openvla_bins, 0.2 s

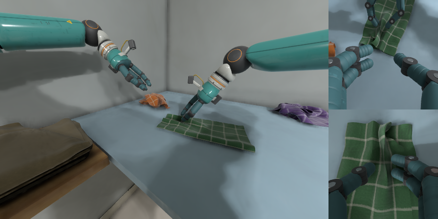R 82 25 421, -54 70 47, 31 -35 88, 23, tips 0 -20 145, 12 20 147, -12 19 147. L -74 -87 397, 70 69 15, -12 32 -94, 30, tips 0 24 145, 12 -23 147, -12 -22 147. Base. Head 10 22. Camera 173, 0 -93 -38

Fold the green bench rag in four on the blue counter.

124 133 131 128 128 128 49 128 128 128 128 128 128 128 128 128 128 128 128 128 128 128 60 128 128 128 128 128 128 128 128 128 128 128 128 128 128
